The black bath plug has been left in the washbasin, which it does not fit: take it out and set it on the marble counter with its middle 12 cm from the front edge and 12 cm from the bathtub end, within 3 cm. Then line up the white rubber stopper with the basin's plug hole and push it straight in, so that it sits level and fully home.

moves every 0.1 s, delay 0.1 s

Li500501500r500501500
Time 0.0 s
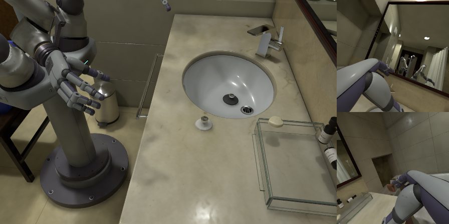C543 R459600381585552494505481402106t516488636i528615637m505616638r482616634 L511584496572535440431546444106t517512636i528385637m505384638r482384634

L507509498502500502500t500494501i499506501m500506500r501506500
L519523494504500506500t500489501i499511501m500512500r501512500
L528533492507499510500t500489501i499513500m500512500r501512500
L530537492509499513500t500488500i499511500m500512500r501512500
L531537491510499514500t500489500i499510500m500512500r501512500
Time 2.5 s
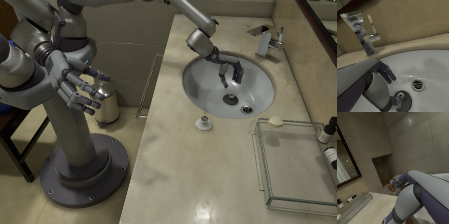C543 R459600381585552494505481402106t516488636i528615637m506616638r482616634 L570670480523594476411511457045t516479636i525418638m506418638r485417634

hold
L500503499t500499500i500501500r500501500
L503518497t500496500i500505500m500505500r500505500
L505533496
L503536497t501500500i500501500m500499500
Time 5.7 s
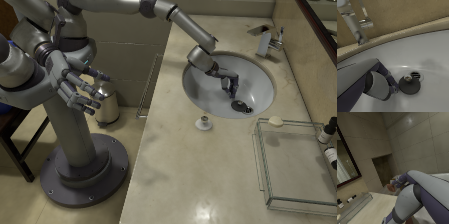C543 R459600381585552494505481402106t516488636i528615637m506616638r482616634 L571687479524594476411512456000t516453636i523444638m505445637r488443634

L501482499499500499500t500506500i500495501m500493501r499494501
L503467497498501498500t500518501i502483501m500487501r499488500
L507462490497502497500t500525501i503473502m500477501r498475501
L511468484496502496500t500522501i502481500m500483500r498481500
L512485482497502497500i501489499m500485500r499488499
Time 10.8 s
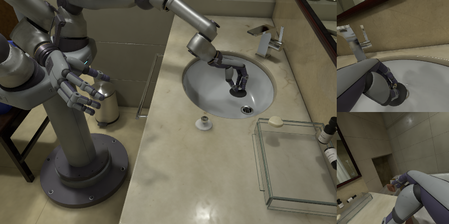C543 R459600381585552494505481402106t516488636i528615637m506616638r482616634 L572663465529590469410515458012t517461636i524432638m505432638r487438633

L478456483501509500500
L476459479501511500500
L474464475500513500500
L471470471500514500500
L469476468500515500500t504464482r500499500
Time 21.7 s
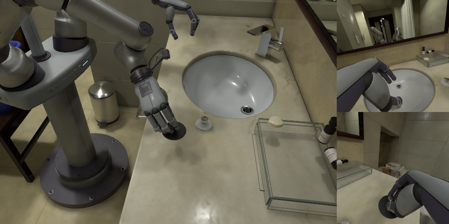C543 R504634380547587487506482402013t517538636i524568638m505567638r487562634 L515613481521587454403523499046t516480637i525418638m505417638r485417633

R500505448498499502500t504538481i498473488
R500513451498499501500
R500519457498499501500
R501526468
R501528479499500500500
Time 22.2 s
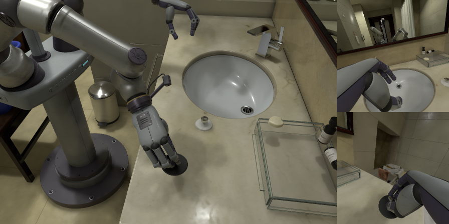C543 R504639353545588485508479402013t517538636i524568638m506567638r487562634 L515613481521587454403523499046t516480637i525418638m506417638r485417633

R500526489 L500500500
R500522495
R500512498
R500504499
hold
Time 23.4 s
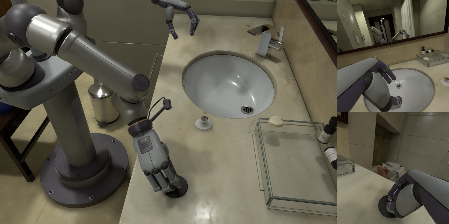C543 R504651347545588484508478403017t517536636i524570639m506569638r487563633 L515613481521587454403523499046t516480637i525418638m506417638r485417633

Rt499493500i500504500m500506500r499507500
Rt499487500i501510499m500511499r499514500
Rt499481500i501511499m500512499
Rt499480500i501508499m500508500r499512500
Rt498483500i500503500
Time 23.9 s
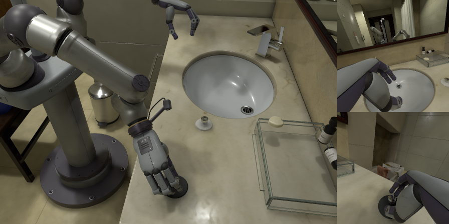C543 R504651346545588484508478403040t518525636i525581638m505581637r486577633 L515613481521587454403523499046t516480637i525418638m505417638r485417633

Rt498488500
Rr500502500
Rt500505501
Rt500509501
hold
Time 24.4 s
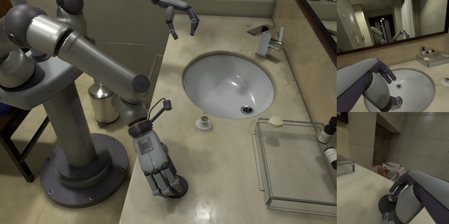C543 R504651347545588484508479403053t516513636i525582638m506583638r485583633 L515613481521587454403523499046t516480637i525418638m506417638r485417633

Rt500505500
Rt500503500
R500497500 L502502487
R500492500t500501500 L506506467
R499484500 L509509453499499499500
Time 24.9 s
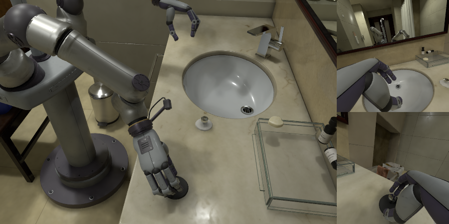C543 R504650347545588484508479403045t517521637i525582638m505583638r485583633 L516614476521587454403523499046t516480637i525418638m506417638r485417633

R498475500 L509509448498499498500
R491467501500503500500 L509509447498499498500
R481462503500508500500 L510510446498499498500
R472462504499511499500 L510510446498499498500
R465468504499513499500 L509510446498499498500
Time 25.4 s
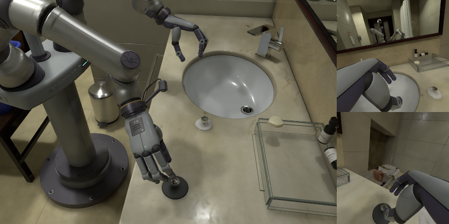C543 R498634347544588481501478402045t517521637i525582638m506583638r485583633 L521619448524585453403525497046t516480637i525418638m505417638r485417633

R460472505500514499500 L509510446498499497500
R458476506500515500500 L509512447498499497500
R457478505500514500500 L510515448498499498500
R457480505500512500500 L509517451498499499500
R459482504500509500500 L508519457
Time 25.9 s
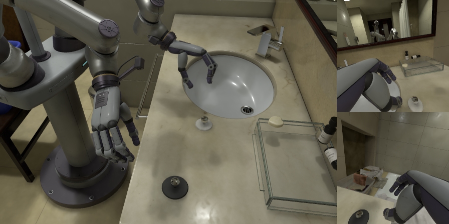C543 R476620350539587469476477406045t517521637i525582638m506583638r485583633 L526626419527583451404528494046t516480637i525418638m506417638r485417633

R463485504 L507521467499500499500
R474490503 L505517480
R488495501 L502508492
R498500500500501501500
hold
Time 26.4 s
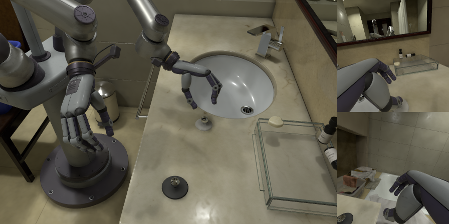C543 R462614351538587467470477407045t517521637i525582638m506583638r485583633 L528634406528582450404529493046t516480637i525418638m505417638r485417633

R501500500500500500500
L501510498t500495500i500505500m500505500r500504500
L502526494
L502534493r500504500
L502529495t500495500i500503500m500501500r500502500
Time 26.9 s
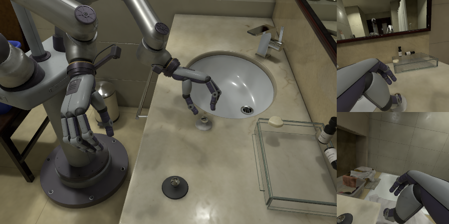C543 R463614351537587467470477407045t517521637i525582638m505583638r485583633 L529641405528582450404528494038t517476637i525422638m506422638r486420633

L501521498t501485497i499508498m500504499
L500512499t500496500i500502500m500501500
L500504500t500503500i500498500
L500501500m500498501
hold
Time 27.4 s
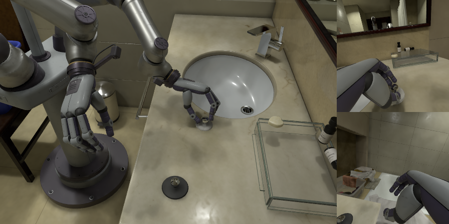C543 R463614351537587467470477407045t517521637i525582638m505583638r485583633 L529649404528582450404529493030t517471636i525425638m506424637r486422633

hold
Lm500501500
Lt500496500i500504500m500505500r500504500
hold
Lm500505500r500504500
Lt500497500i500504500m500505500r500504500
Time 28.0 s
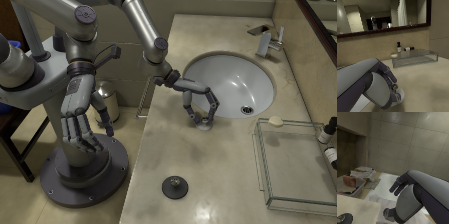C543 R463614351537587467470477407045t517521637i525582638m506583638r485583633 L529649404528582450404529493028t517471636i525426638m505427638r486425633

Lt500497500i500504500m500505500r500504500
Lm500505500r500504500
Lt500497500i500504500m500505499r500504500
Lt500497500i500504500m500506499r500504500
Lt500501500m500500499r500504500
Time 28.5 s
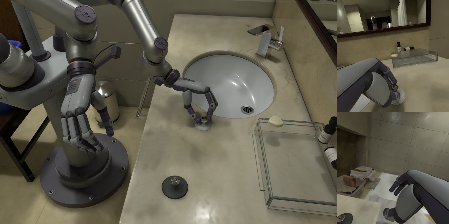C543 R463614351537587467470477407045t517521637i525582638m506583638r485583633 L529649404528582450404529493020t517468637i524431638m506433638r487431633

Lt500492498i500503499m500502499r501506500
Lt502476492i499512496m500507497
Lt504464485i499518492m500511495
Lt503472490i499515494m500509496
L500501500i499516494m500511496
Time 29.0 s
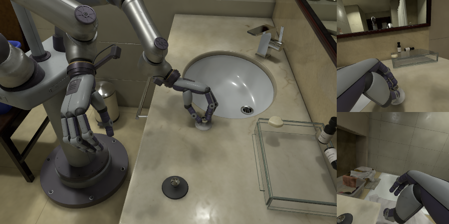C543 R463614351537587467470477407045t517521637i525582638m506583638r485583633 L529649404528582450404529493015t517464636i524432638m505433638r487437633

Li499517494
Lm500511495
Lt503469487i498519493m500513494
L500497500t504464484i498522491m500514493
L500492500t504463482i498523490m500515493
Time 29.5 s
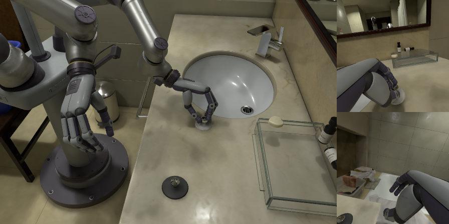C543 R463614351537587467470477407045t517521637i525582638m505583638r485583633 L529649404528582450404529493015t517465636i524432638m506433638r487437633

L500482502t504462482i498525490m500516493r500502500
L500473504
L500476504m500517492
L500490502
hold
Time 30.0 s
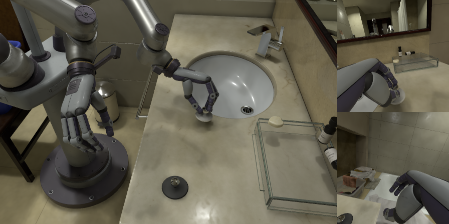C543 R463614351537587467470477407045t517521637i525582638m506583638r485583633 L529639405528582450404529493015t517464636i524432638m505433639r487439633

hold
L502498502
L511490512500499499500
L520482523500498499500
L528484533500497499500
L533490539501496499500
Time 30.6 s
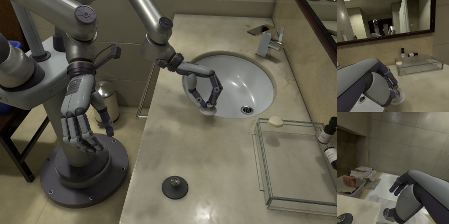C543 R463614351537587467470477407045t517521637i525582638m506583638r485583633 L534635410530582450405530492015t517464636i524432638m505433639r487439633

L535496542501495498500
L534499541500495498500
L534502541500495498500
L535504540500495498500
L535510539500495498500
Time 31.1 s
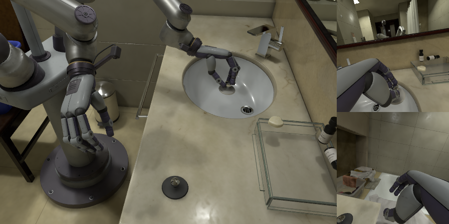C543 R463614351537587467470477407045t517521637i525582638m505583638r485583633 L552633433536581454407532484015t517464636i524432638m505433639r487439633

L534517537501495498500
L532526533501495498500t504464483i498525489
L530533530500495498500
L526539524500496498500
L523544519500497498500
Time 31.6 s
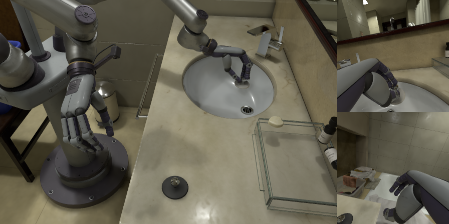C543 R463614351537587467470477407045t517521637i525582638m505583638r485583633 L571644452543580458410536476015t517464636i524432638m505433639r487439633

L520549515500498498500
L518549513
L516547511
L514543508
L510537506
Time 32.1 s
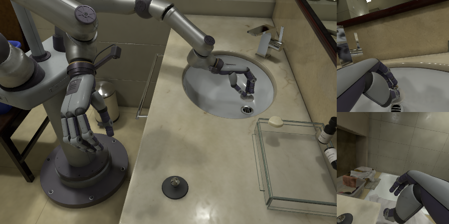C543 R463614351537587467470477407045t517521637i525582638m506583638r485583633 L582670461546579459411538474015t517464636i524432638m506433639r487439633

L506529504
L504516502
hold
hold
hold
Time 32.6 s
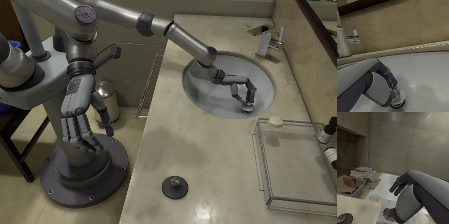C543 R463614351537587467470477407045t517521637i525582638m505583638r485583633 L585682463546579459411538473015t517464636i524432638m506433639r487439633

hold
L501505499
L501511500
L501513500
L501510500t503464484m500518491
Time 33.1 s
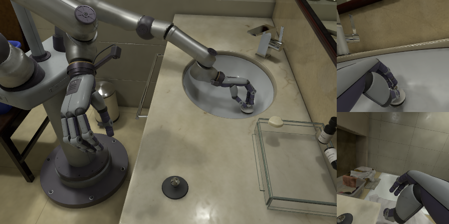C543 R463614351537587467470477407045t517521637i525582638m506583638r485583633 L585685463546579460411538473015t517464636i524432638m506433639r487439633

L500512501
L499511501
L499506500
L499502500
hold
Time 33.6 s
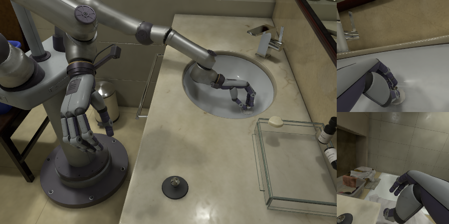C543 R463614351537587467470477407045t517521637i525582638m505583638r485583633 L586687463546579459412538473014t517464636i524433638m506434638r487439633

L498502500
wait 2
Lt502472489i499519493m500513494
Lt500490497i500507498m500504498
Lt500501500i500499500m500499500r500499500
Lt500501500i500499500m500499500r500498500
